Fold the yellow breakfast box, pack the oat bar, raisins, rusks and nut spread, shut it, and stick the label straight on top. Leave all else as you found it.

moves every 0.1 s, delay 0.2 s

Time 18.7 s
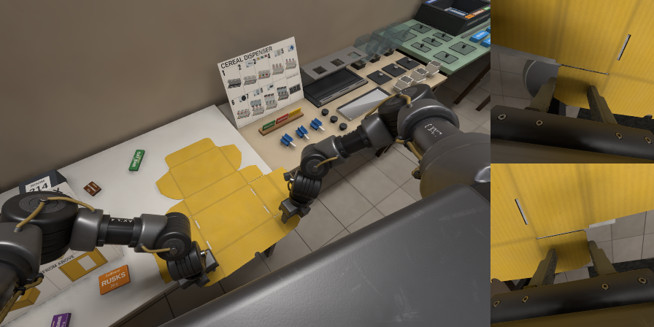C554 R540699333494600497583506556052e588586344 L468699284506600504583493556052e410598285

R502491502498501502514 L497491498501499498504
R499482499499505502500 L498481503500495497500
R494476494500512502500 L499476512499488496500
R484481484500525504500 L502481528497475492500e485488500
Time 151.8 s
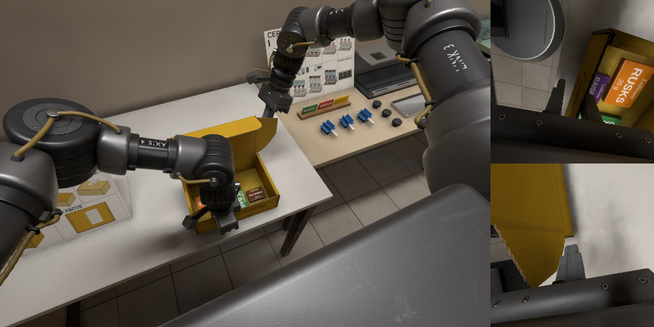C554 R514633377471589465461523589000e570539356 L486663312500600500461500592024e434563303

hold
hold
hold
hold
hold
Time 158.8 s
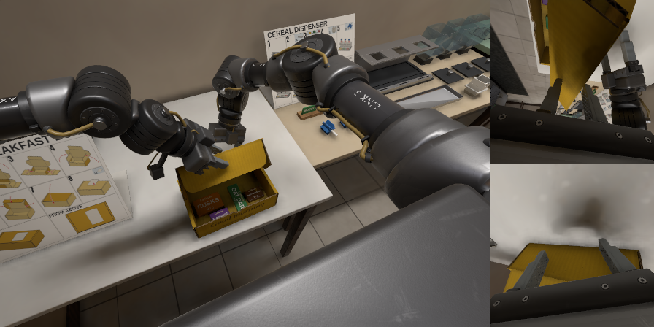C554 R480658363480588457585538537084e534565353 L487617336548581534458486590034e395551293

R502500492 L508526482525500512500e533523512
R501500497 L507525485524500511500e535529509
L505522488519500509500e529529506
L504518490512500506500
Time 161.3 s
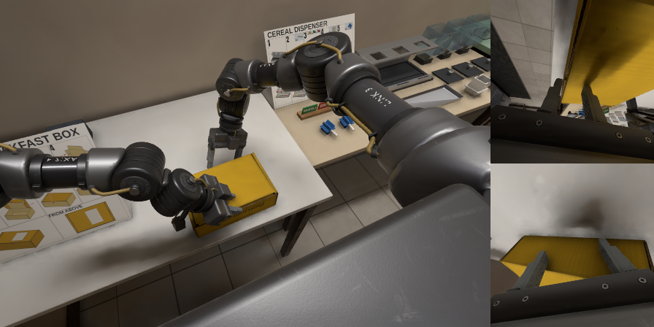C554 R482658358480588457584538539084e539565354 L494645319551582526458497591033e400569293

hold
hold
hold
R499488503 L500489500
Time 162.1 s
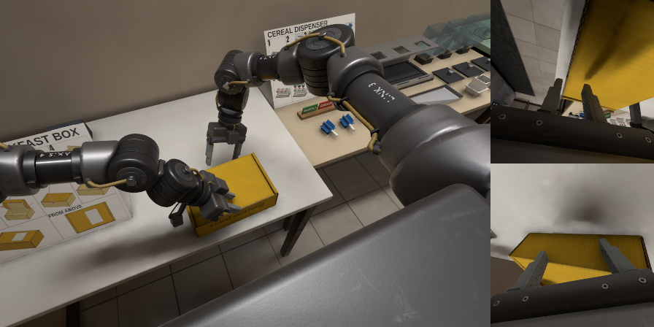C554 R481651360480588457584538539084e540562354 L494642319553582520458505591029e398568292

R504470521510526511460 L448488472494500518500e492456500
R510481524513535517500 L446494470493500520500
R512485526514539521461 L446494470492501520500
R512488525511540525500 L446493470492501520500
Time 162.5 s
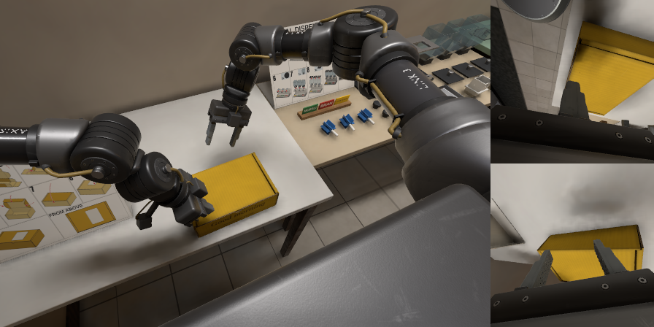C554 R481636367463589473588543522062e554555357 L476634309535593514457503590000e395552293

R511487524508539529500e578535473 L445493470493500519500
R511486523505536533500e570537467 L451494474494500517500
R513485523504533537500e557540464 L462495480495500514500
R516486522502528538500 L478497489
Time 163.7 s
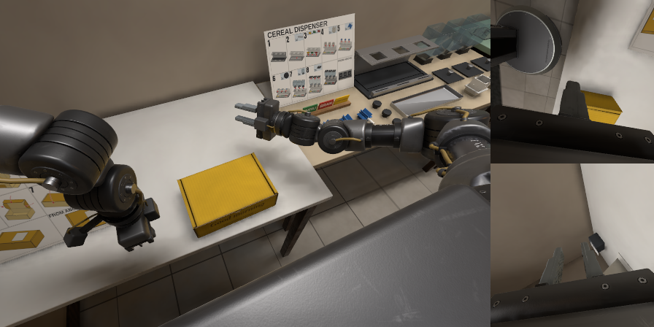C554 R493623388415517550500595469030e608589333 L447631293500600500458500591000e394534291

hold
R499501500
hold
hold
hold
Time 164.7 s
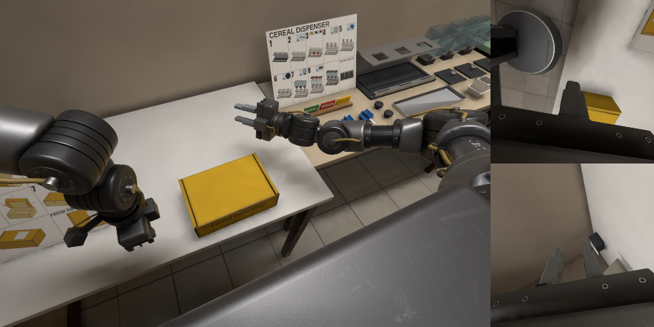C554 R493624388415516550500595469030e607590333 L447631293500600501458499591000e393534291

R496500501 L497501500 B521501567
L498500499500499499500 B523502571
B523502572
B522502569
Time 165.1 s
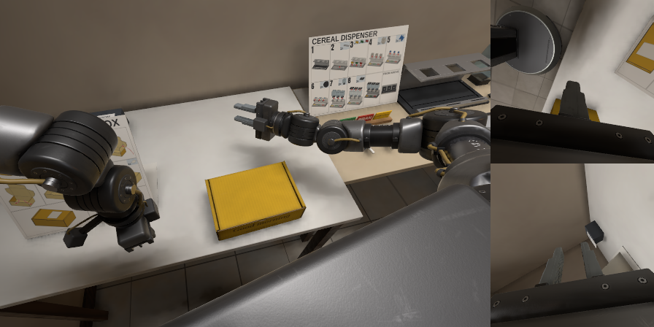C554 R493624388415516550500595469030e607590333 L447631293500600500458500591000e393534291

B520501560
B517501550
B512501537
R502499499 B506500520
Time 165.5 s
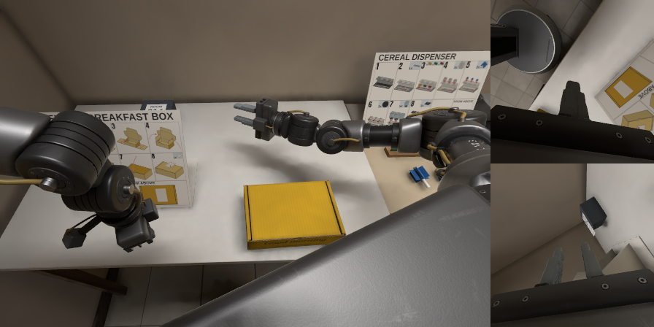C554 R493624388415517550500595469030e608590333 L447631293501600500457500590000e393534290

R503499498 L502499499
R504499498 L503499500500501501500
L502499500
hold
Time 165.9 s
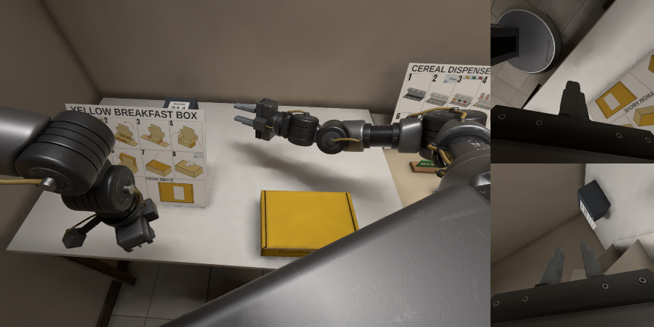C554 R493624388415517550500595469030e608590333 L447631293501600500457500590000e393534290

hold
hold
hold
R501499500
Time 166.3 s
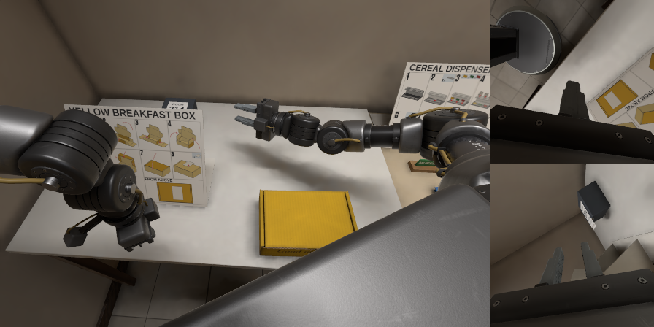C554 R493624388415516550500595469030e608590333 L447631293500600500458500591000e393534290

hold
hold
hold
R490506503502501500500
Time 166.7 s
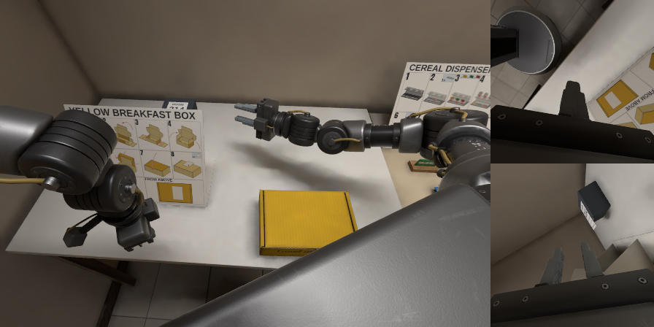C554 R493624388415516550500595469030e607590333 L447631293500600500458500591000e393534291

R480513506505502500500
R470519509507503499500
R466522512508504499500
R463524512508504499500
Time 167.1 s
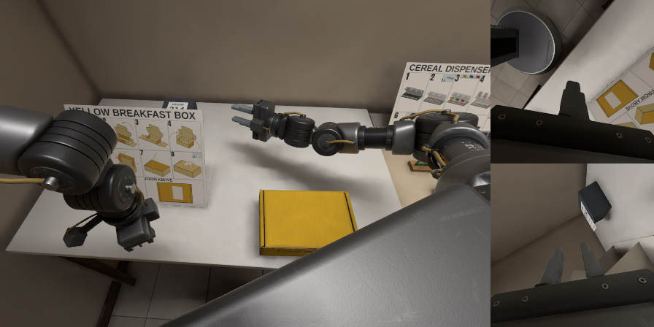C554 R489626389416515552500596472030e603593334 L447631293500600500458500591000e393534291

R463524511508504499500
R463522511508504500500
R463521510507504500500
R464519508505503500500
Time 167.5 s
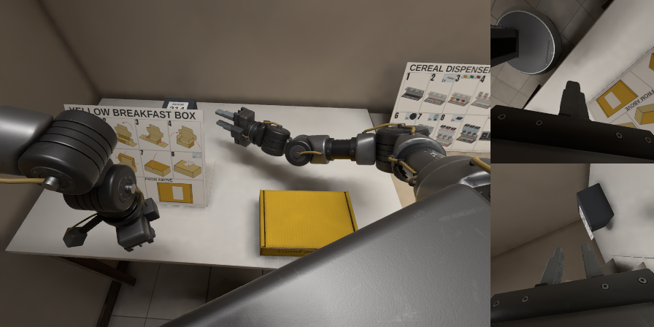C554 R475635394418510557500599483030e587604334 L447631293500600500458500591000e393534291

R467516506503502499500
R469514503502501499500
R469512502501501500500
R470512501
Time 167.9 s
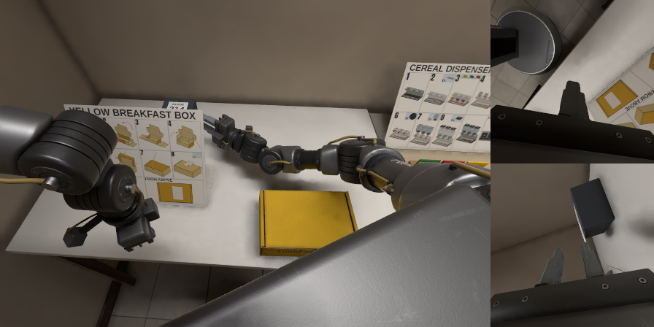C554 R461643397421505561499600490030e568612333 L447631293500600500458500591000e394534291

R473510501
R483506500
hold
hold
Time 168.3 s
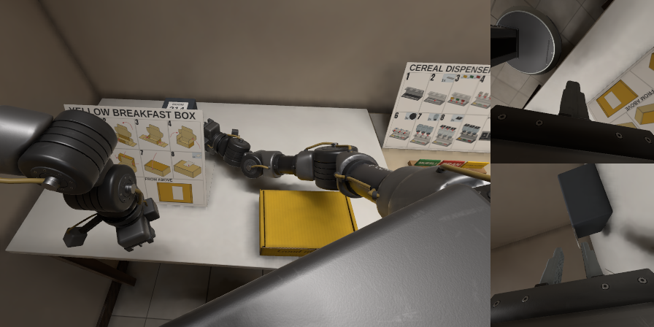C554 R449648398421505561499600491030e554616330 L447631293500600500458500591000e393534291

hold
hold
R493501506
R485502512
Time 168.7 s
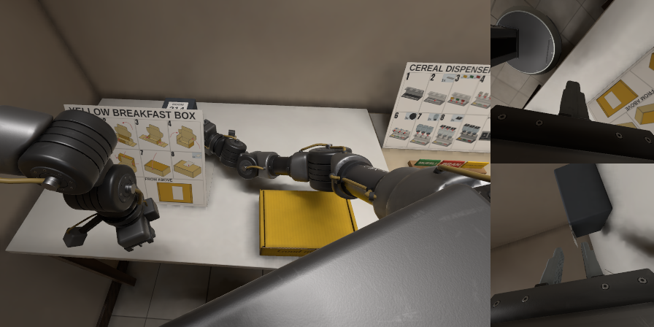C554 R447648398421505561499600491030e552616330 L447631293500600500458500591000e393534291

R481501516
R482502514
R489500509
hold
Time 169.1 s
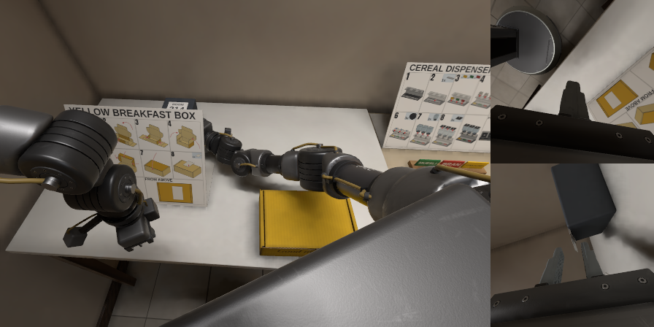C554 R443649401421505561499600491030e544615329 L447631293500600500458500591000e393534291

hold
R501500500500500500470
hold
hold
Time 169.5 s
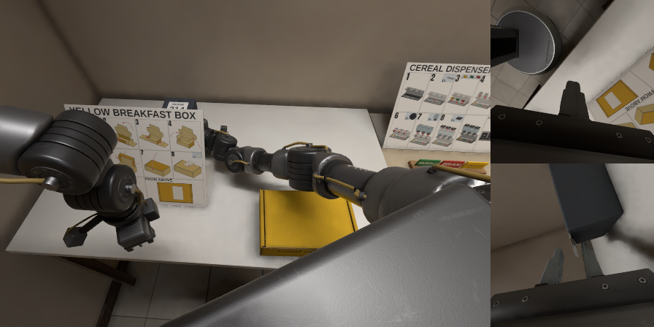C554 R440649404421505561499600491030e539614329 L447631293500600500458500591000e393534291

hold
hold
hold
R500499500
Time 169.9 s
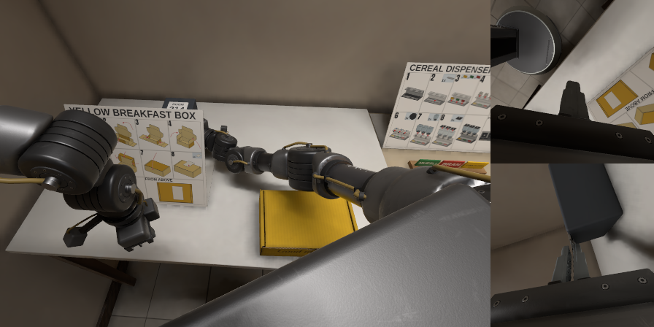C554 R440649404421505561499600491000e539614329 L447631293500600500458500591000e393534291

R500493500
R500485501e510492510
R500476502
R500471503
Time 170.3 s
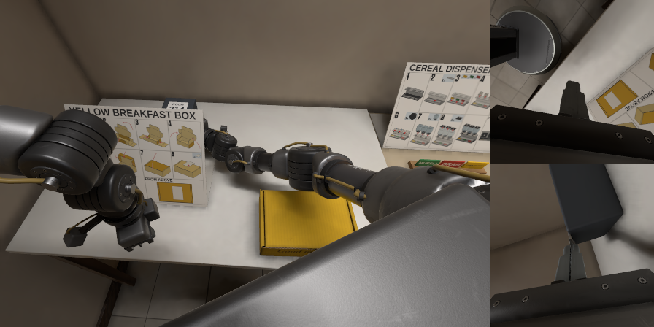C554 R440648404421505561499600491000e539614329 L447631293500600500458500591000e393534291

R501469505
R501471505
R500482503
R500493501
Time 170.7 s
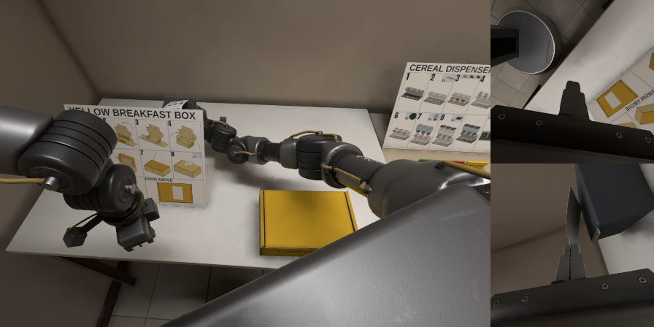C554 R440638405421505561499600491000e545609335 L447631293500600500458500591000e393534291

hold
hold
hold
R513497499
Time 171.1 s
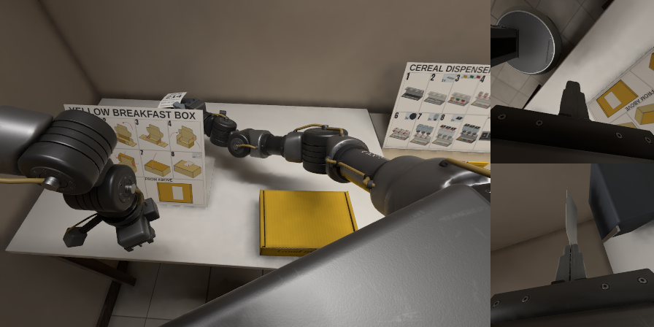C554 R440633406421505561499600491000e547607337 L447631293500600500458500591000e393534291

R527493499
R541490499
R547488498
R549487497
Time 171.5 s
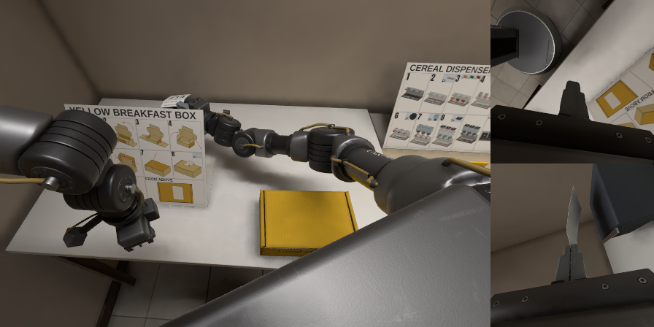C554 R445632406421505561499600491000e553607338 L447631293500600500458500591000e394534291

R549487495500499500500e553486502
R548488490498498500500
R546489484497497500500
R544489476495496500500
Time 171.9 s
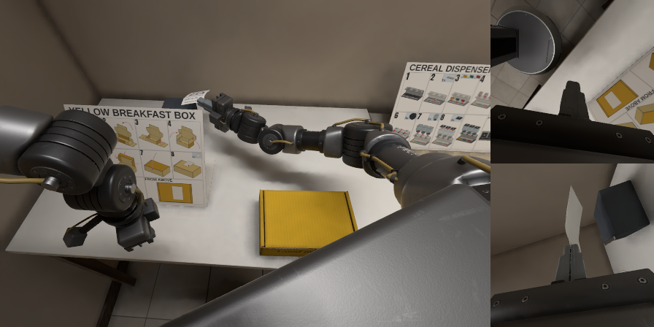C554 R464627405421505561500600491000e574603339 L447631293500600500458500591000e393534291

R542490469493495499500
R538491463492493499500
R534492457490492499500
R530494452489491500500e543474486
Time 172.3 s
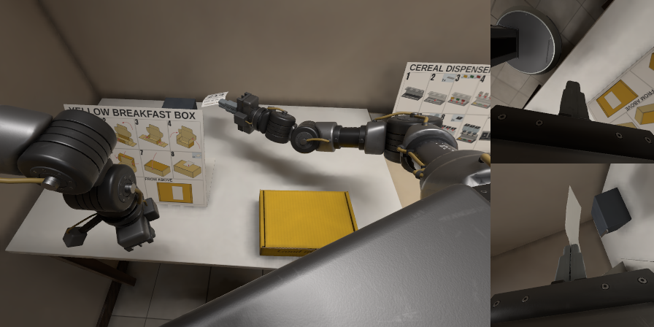C554 R482623396418510557501599484000e595596336 L447631293500600500458500591000e393534291

R528494449489491500500
R526494449489490499500
R524495450488490499500
R521496457490492499500
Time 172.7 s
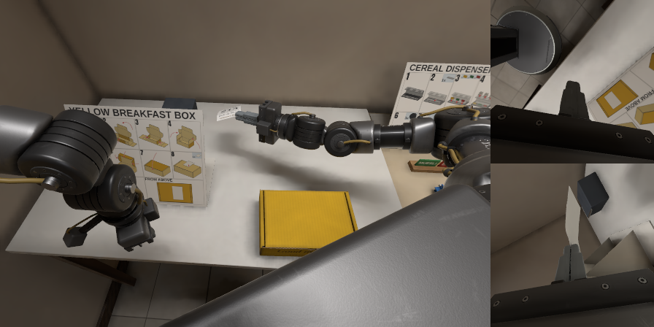C554 R495620378413518546504596471000e613586331 L447631293500600500458500591000e393534291

R517497464492493500500
R509498479495496500500
R503499492
hold
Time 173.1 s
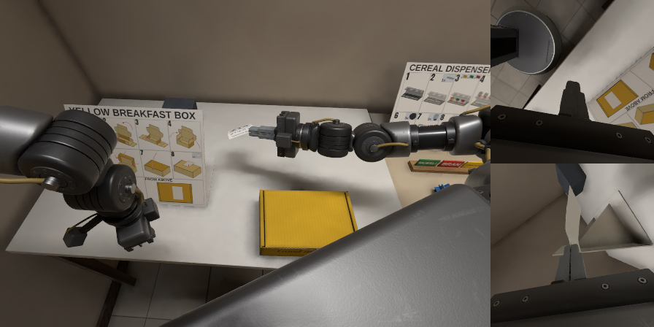C554 R504618361409524533509591459000e625578324 L447631293500600500458500591000e393534291

hold
hold
B500500499
B498500493
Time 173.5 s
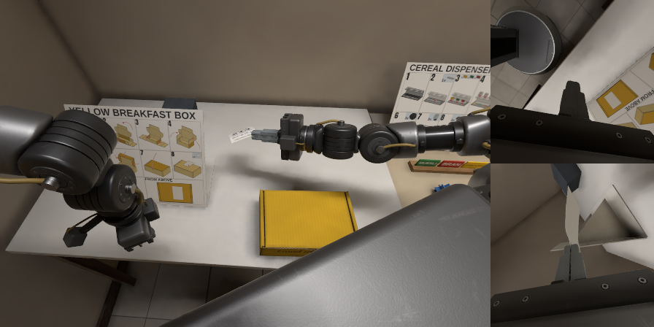C554 R505618358408525531510590457000e626577323 L447631293500600500458500591000e393534291

B495500480
R501500499 B492500465
L502499499 B490500452
R503500499 B487501441
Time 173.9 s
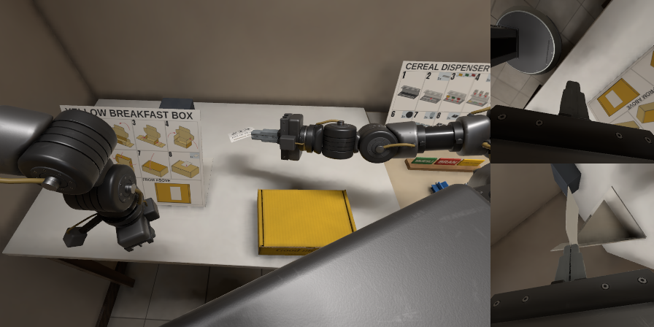C554 R505618358408525531510590457000e627577323 L447631293500600500458500591000e394534290

L502500500 B485501432
L501500500 B484501428
R501499499 B483501426
B483501425
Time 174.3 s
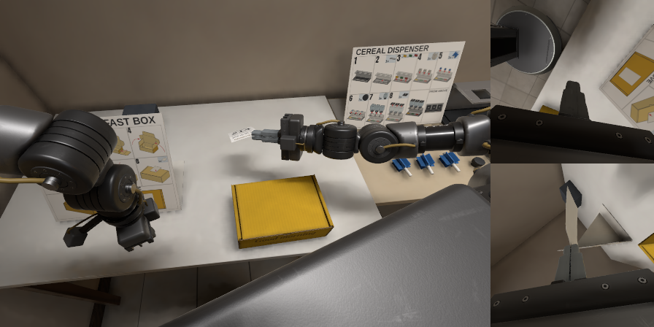C554 R506618358408525531510590457000e626577323 L447631293500600500458500591000e394534290

B483501427
B485501434
B487501443
R498500500 B490501454
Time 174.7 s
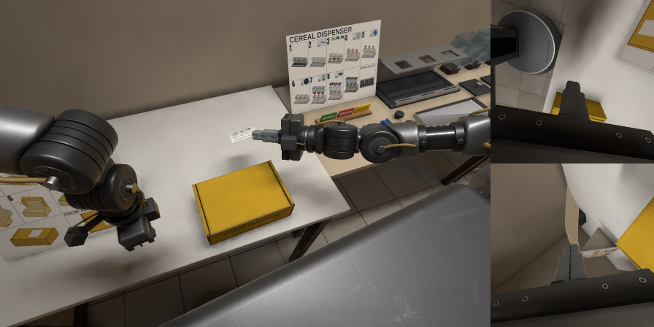C554 R506618359408525531510590457000e626577323 L447631293500600500458500591000e393534291

L498500500 B492501467
R497500500 B496500481
hold
L498500500
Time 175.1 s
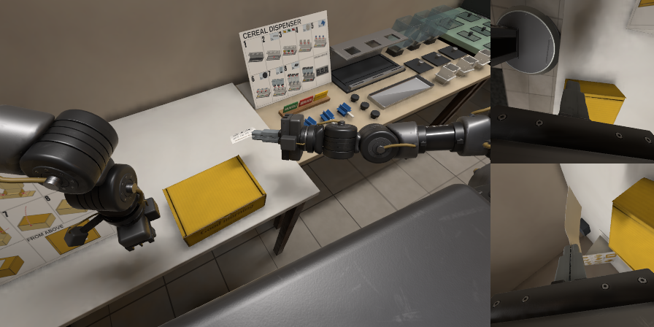C554 R506618359408525531510590457000e626577323 L447631293500600500458500591000e393534291

R498500501
hold
L501500499
hold
